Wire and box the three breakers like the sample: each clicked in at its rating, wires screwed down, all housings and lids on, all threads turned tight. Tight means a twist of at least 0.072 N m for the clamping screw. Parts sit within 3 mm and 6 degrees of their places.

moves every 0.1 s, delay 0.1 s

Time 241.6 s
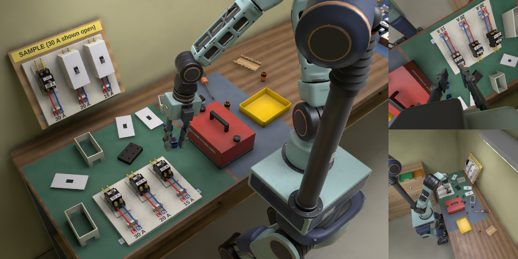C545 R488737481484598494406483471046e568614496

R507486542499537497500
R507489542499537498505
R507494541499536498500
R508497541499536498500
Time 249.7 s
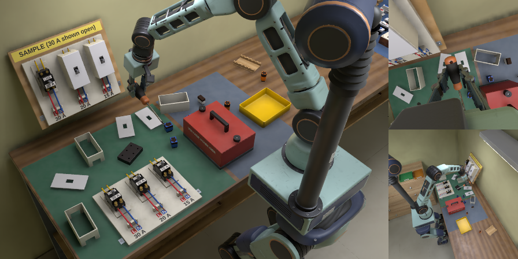C545 R454732530483594528581498558032e536622484

R474544468
R475548470
R478545472
R492530492
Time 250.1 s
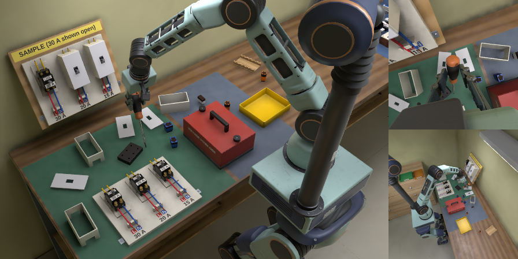C545 R449746523482595527582500558033e529628484

R504521503
R503514503
R502508502
hold
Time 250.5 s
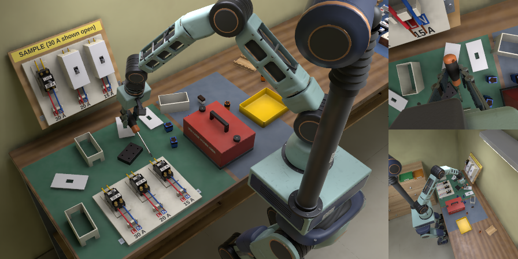C545 R447756521481595524579501561032e525632485

hold
R500500500
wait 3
R502502499
R503503498
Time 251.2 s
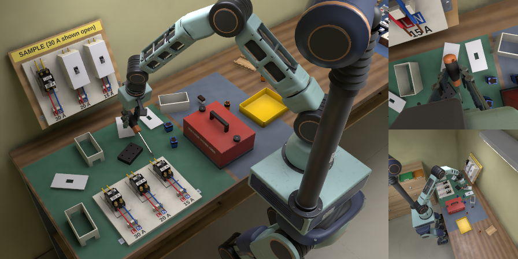C545 R447756521481595524579501561032e525633486

R505505496
R507505494
R507504493
R506502493
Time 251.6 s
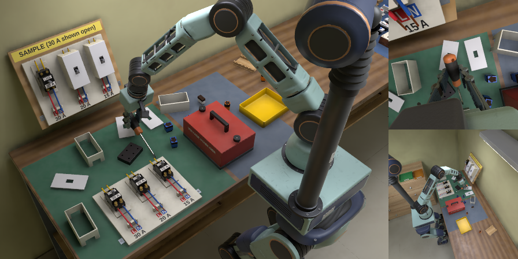C545 R450758519481595524579500562032e525631484

R504501494
R503501496
hold
hold
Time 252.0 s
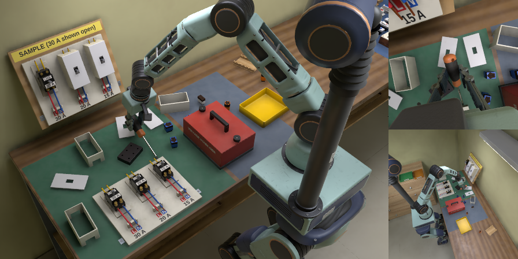C545 R451758518480595524579500561032e526630483

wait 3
R502499497
R503496495499500499500
R505489492496500496500
R508483489493500494500e513495514
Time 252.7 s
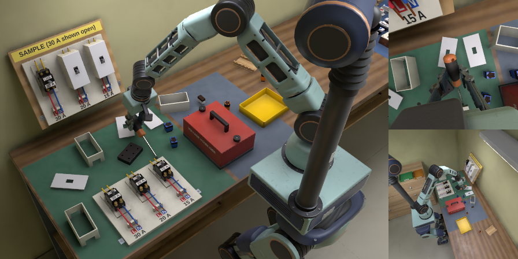C545 R452756517481595525579500562032e527629483

R510480487492500494500e514494514
R511480486492500494500
R511482484492500493500
R512483484491500493500
